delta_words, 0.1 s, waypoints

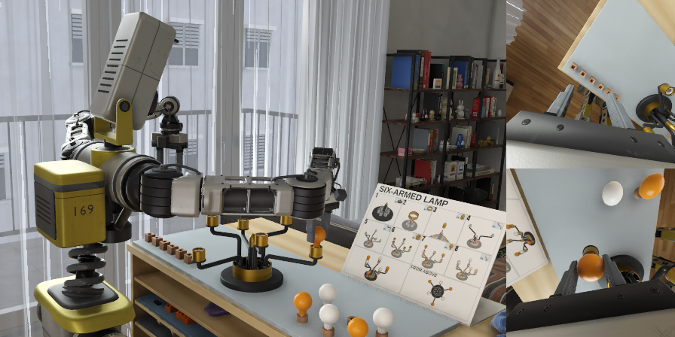R 185 445 1421, -1 100 0, -74 -1 -68, 44. L -264 345 1781, 0 100 0, 90 0 -44, 60. Base. Camera 613, 1 18 98, 100 -3 0

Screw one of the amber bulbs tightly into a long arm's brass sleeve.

R right 0 cw 27 close 2 L right 0 tipaway 0 B500500500
